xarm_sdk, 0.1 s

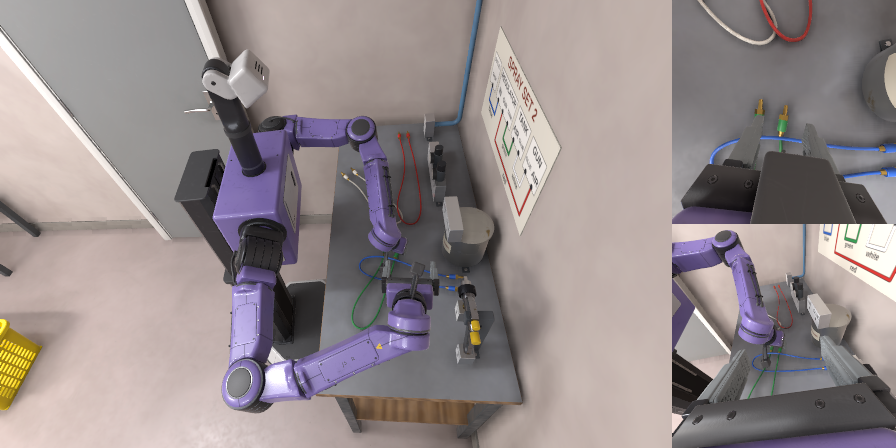R 436 -286 330, 16 89 -42, 99 -16 5, 94. L 433 -40 63, 21 39 -90, 88 -47 0, 54. Base. Camera 341 -735 1080, -8 63 -77, 99 -2 -12
right.set_servo_cartesian([435.7, -285.8, 330.3, 173.8, -64.8, 86.3])
right.set_gripper_position(850)
left.set_servo_cartesian([432.8, -40.2, 63.2, -179.9, -26.2, 62.0])
left.set_gripper_position(490)
base.move(0.0, 0.0, 0.0)

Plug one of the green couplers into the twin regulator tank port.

right.set_servo_cartesian([435.8, -285.9, 330.3, 173.9, -64.8, 86.3])
left.set_servo_cartesian([432.7, -40.7, 34.9, -180.0, -28.0, 61.5])
left.set_gripper_position(310)
base.move(0.2, 0.0, 0.0)
